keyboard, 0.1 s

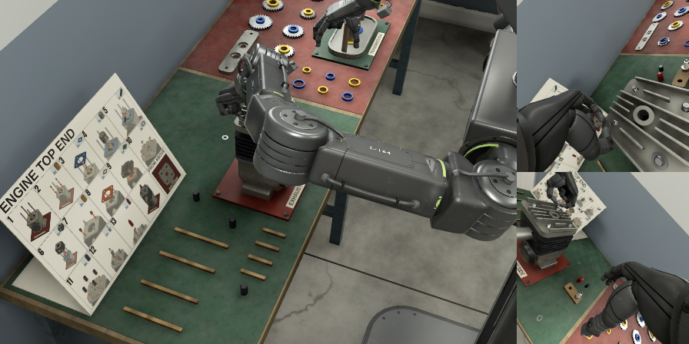R 186 889 1244, 1 100 0, -99 1 13, 74, tips 12 -4 105, 20 83 105, 5 83 106, -8 34 55, -18 33 50. L -31 929 1026, 8 99 -7, 73 -11 -67, 5, tips 15 -26 90, 16 -49 92, 5 -38 54, -8 -35 49, -18 -35 44. Base. Camera 1954, 0 73 68, 100 -1 0

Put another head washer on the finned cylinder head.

R> x1 L> d1 w1 x5
